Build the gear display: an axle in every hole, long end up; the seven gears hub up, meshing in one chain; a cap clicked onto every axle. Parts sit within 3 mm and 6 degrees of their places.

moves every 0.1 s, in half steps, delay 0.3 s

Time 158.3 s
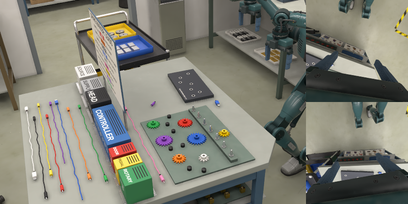C532 R609683709501600501549500413110e627649779 L624696625500600500550500414110e693655600

hold
R500494500 L500494500
R500482500e500482500 L500482500e500482500
R500464500e500464500 L500464500e500464500
R500452500e500454498 L500452500e500454500
R500450500e500456498 L500450500e500456502
R500454500e500458498 L500454500e500458502
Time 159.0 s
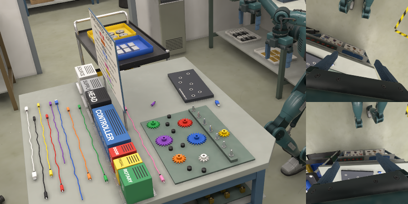C532 R609680709501600501549500413110e627647779 L623693625500600500550500414110e693654601

R500460500e500460500 L500458500e500460500
R500464500e500460502 L500464500e500460498
R500474500e499464504 L500476500e501464496
L500490500
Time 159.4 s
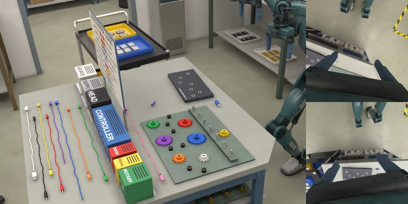C532 R609670709501600500549500413110e627638778 L624683625500600500550500414110e693644601

hold
hold
hold
hold
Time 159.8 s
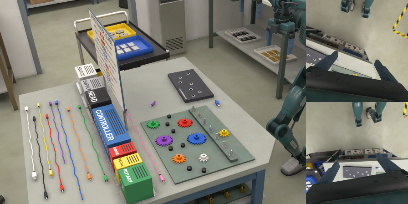C532 R609666709501600501549500413110e627630779 L624678625500600500550500414110e693637600

B501500499
B503502493
B508505484
B513508473
B518511463
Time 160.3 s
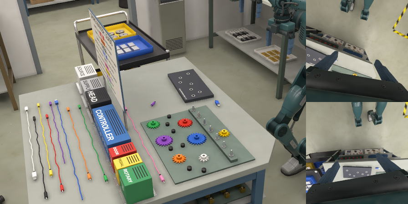C532 R609665709501600500549500413110e627631779 L623678625500600500550500414110e693637600

B523514454
B527516446
B531518438
B534519432
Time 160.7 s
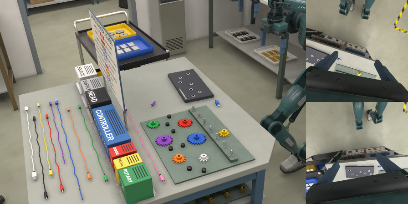C532 R607665712501600500542500409110e630631780 L615678627500600500544500410110e682637597

B537520427
B539521424
B540522421
B540522420
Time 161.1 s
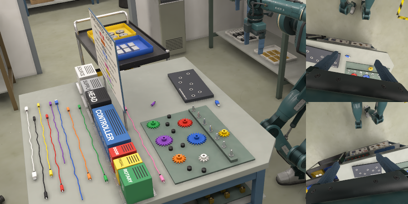C532 R602665718501600500525500403110e637631781 L594678633500600500527500404110e655637592

B540522420
B538521423
B537520426
B535519431
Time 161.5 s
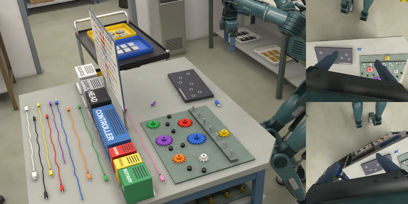C532 R597665728501600500502500400110e646631781 L569678647500600500503500400110e619637593

B532518436
B528517443
B524515451
B520512459
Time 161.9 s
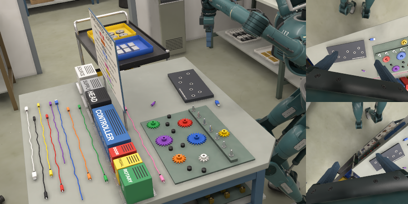C532 R594665738501600500479500402110e654631779 L550678666500600500481500402110e586637602

B515509469
B510506479
B505503489
hold
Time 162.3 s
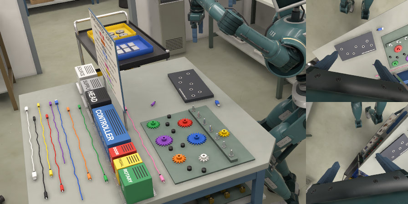C532 R594665745501600500464500407110e659631776 L539678680500600500466500406110e564637612

hold
hold
hold
L499502498500500500460
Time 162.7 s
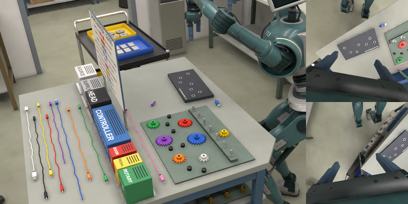C532 R594666748501600500461500408110e661631775 L536678685500600500462500408110e559637615

L498508483500496500460
L496516466500490500460
L492524447500484500460
L491530434500482500460
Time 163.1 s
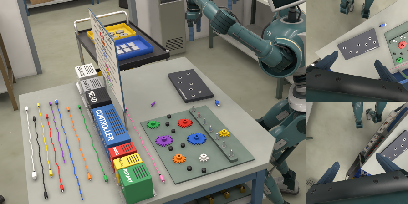C532 R595665747501600500461500408110e661631775 L537678685500600500462500408108e559637615

L488538421500480500460e503516422
L487542410500478500460e508520416
L488544406500480500463e511526412
L487546402500480500500e513534413
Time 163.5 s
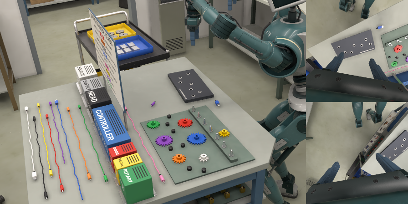C532 R595665747501600500461500408110e661631775 L535683674500600500472500404072e558640604

L487546402500478500500e517538416
L487546402499478498500e521540421
L487546402499480498500
L485546402498480500500
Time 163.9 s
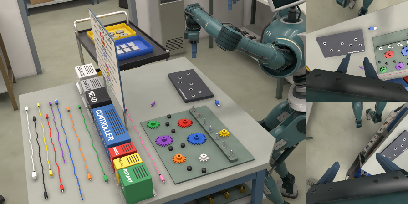C532 R595665747501600500461500408110e661631775 L532693654499600501487501401036e561645585

L486552406500480502500
L488558413500480500500
L490562430498480500500
L492562449498478500500
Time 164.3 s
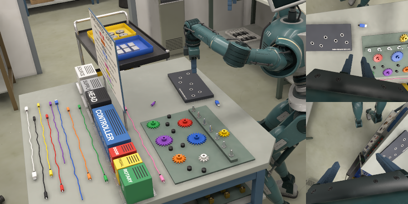C532 R595666747501600500461500408110e661631775 L529703632500600500503500400026e566656568

L495554470500478500500
L498544483500480500500
L499530494500484500500
L500516498500488500500
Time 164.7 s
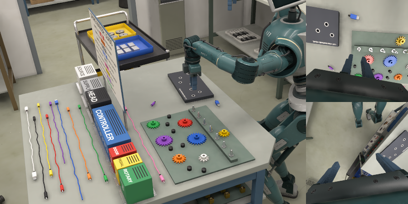C532 R595665747501600500461500408110e661631775 L527717617500600500519500402026e572667557

L500506500
hold
hold
L500500500
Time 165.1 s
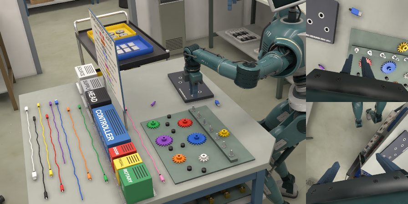C532 R595665747501600500461500408110e661631775 L527724615500600500531500405026e573670555

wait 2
L498512501
L495526503
L496540501
L498548500e496520499
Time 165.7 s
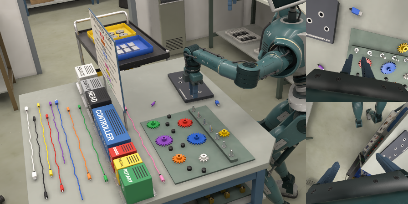C532 R595665747501600500461500408110e661631775 L527724615500600500531500405026e573670555

L500550500e497526497
L502550500e496516501
L502542500e498510500
L500530500e498506501
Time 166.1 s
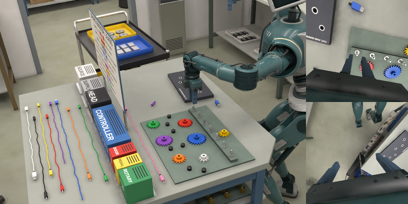C532 R595665747501600500461500408110e661631775 L526733615500600500531500405026e571672555

L500520500
L498512500
L500506500
hold
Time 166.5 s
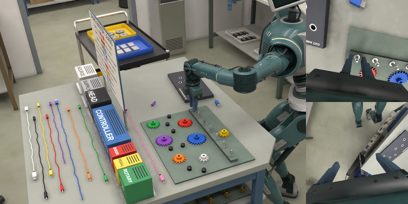C532 R595666747501600500461500408110e661631775 L527741615500600500531500405026e571675556

hold
L500500500500500500474
hold
hold
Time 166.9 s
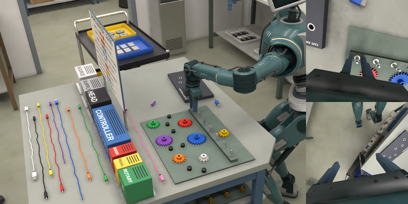C532 R595665747501600500461500408110e661631775 L526743615500600500531500405026e571675556

hold
hold
hold
hold
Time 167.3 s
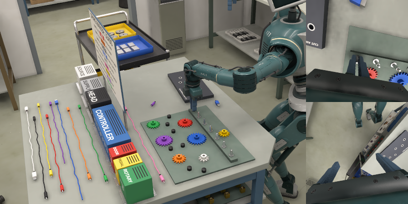C532 R595665747501600500461500408110e661631775 L526743615500600500531500405009e571675556

hold
L500482500
L500460502
L501444515
L500440533
L501450562
L503468587
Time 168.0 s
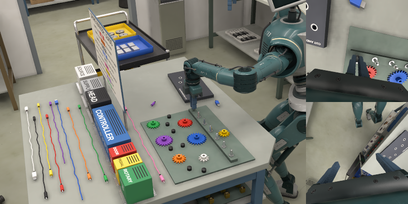C532 R595665747501600500461500408110e661631775 L526738615500600500531500405009e571675555

L504486602e446458575
L502494608e449460582
L504498610
L504500610
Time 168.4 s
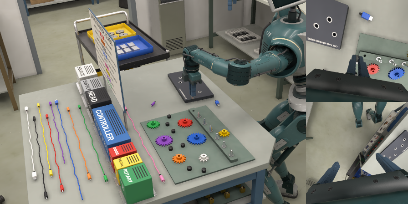C532 R595665747501600500461500408110e661631775 L527728628500600500531500405009e564669563

L504500610
L504500610e469482600
L504502610500500500500
L502500610
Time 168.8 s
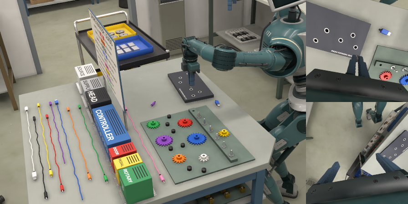C532 R595665747501600500461500408110e661631775 L527727651500600500531500405009e554662582

L502500610
L502500610
L504500610e503504606
L502502608
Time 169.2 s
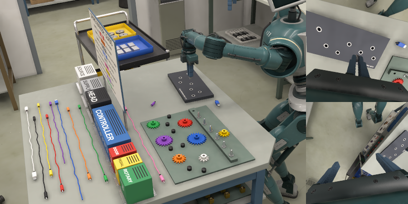C532 R595665747501600500461500408110e661631775 L528727675500600499532499405009e548660605

L501510595
L501518579
L499526553
L498530533
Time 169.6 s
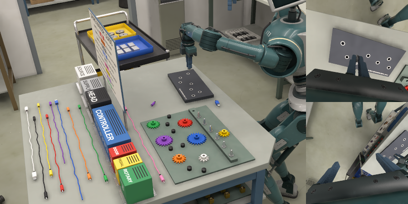C532 R595665747501600500461500408110e661631775 L529727699501600499532499405009e548662628

L499524514
L499516504
L498508500
hold
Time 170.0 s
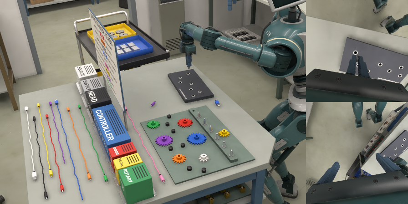C532 R595665747501600500461500408110e661631775 L529733712501600500532499405009e551667642

hold
hold
hold
L497502497
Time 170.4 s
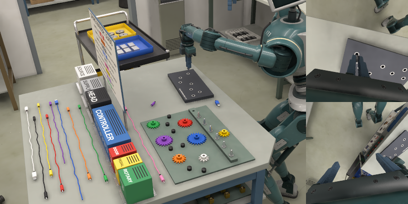C532 R595665747501600500461500408110e661631775 L529735713500600500531500405009e551669642

L492506498
L494516499
L498524500
L500522500e500506500
L500516500e501500504
L502514500
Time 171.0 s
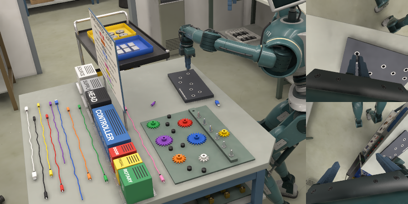C532 R595665747501600500461500408110e661631775 L528737712500600500532500405009e550670642

L500514500
L500514500
L500512500
L500508500
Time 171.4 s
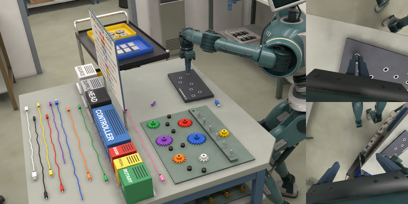C532 R595665747501600500461500408110e661631775 L528741712500600500532500405009e550671643

hold
hold
L500502500500500500513
hold
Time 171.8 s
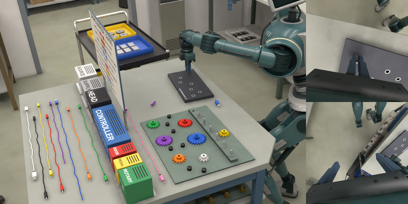C532 R595665747501600500461500408110e661631775 L528743712500600500531500405009e550672643

hold
hold
hold
hold
L500480500500500500504
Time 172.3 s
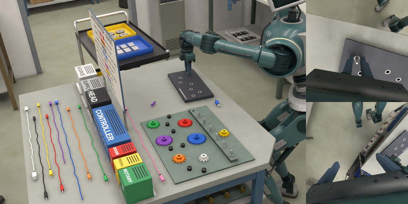C532 R595665747501600500461500408110e661631775 L528743712500600500531500405022e550672643

L500462498
L500448484
L501446463
L502458435
L502476410e487466408
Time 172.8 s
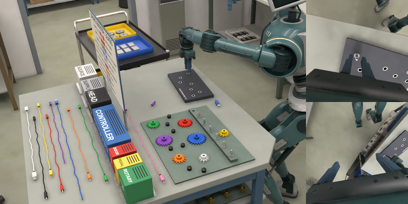C532 R595665747501600500461500408110e661631775 L528738712500600500531500405026e550670642

L503490396e490472397
L504498392e495484394
L502502389e501490395
L502502391
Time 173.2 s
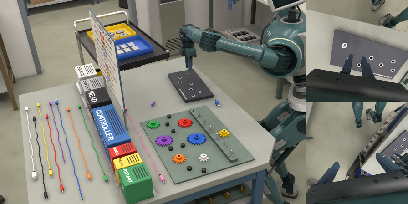C532 R595666747501600500461500408110e661631775 L528730696500600500531500405026e548663628

L504500392
L504502390
L502500389
L502500389e537508400
